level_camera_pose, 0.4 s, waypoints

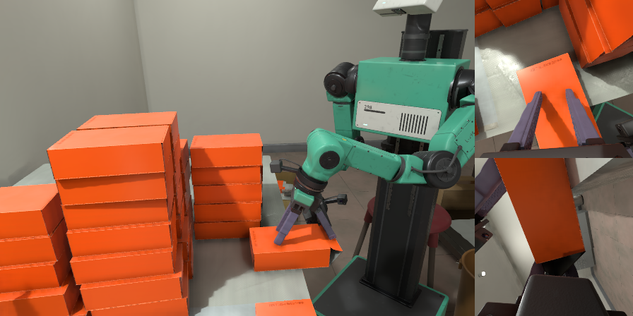R 215 482 659, 6 0 -100, 37 93 2, 22. L 86 456 654, -40 91 8, 20 0 98, 40. Camera 522, -1 37 93, 100 4 0
R554621415506500400537593502022 L522614413460591508520500598040

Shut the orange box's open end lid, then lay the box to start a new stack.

R552620415506501400528596502019 L522615413461592508520500598040
